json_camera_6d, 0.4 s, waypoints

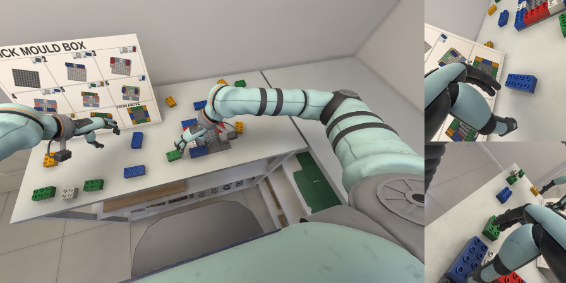R -62 18 523, -4 50 87, -95 25 -18, 78, tips 12 -7 104, 20 84 105, 5 84 105. L -335 -10 496, -4 48 87, -50 75 -44, 46, tips 13 -10 104, 20 -69 105, 6 -69 106. Base. Head -15 53. Camera 529, 4 -49 -87
{"right": {"position": [-0.062, 0.018, 0.523], "rotation": [0.304, 0.831, -0.466, -0.952, 0.246, -0.182], "gripper": 0.078, "thumb": [0.012, -0.007, 0.104], "index": [0.020, 0.084, 0.105], "middle": [0.005, 0.084, 0.105]}, "left": {"position": [-0.335, -0.010, 0.496], "rotation": [0.864, 0.456, -0.211, -0.501, 0.747, -0.437], "gripper": 0.046, "thumb": [0.013, -0.010, 0.104], "index": [0.020, -0.069, 0.105], "middle": [0.006, -0.069, 0.106]}, "base": [0.000, 0.000, 0.000], "head": [-0.270, 0.919]}

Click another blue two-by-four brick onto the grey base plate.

{"right": {"position": [-0.204, 0.056, 0.479], "rotation": [0.255, 0.849, -0.463, -0.966, 0.204, -0.158], "gripper": 0.081, "thumb": [0.013, -0.007, 0.104], "index": [0.020, 0.086, 0.105], "middle": [0.005, 0.087, 0.106]}, "left": {"position": [-0.335, -0.010, 0.497], "rotation": [0.864, 0.456, -0.211, -0.501, 0.747, -0.437], "gripper": 0.047, "thumb": [0.012, -0.009, 0.104], "index": [0.020, -0.069, 0.105], "middle": [0.005, -0.069, 0.105]}, "base": [0.000, 0.000, -0.001], "head": [-0.270, 0.919]}
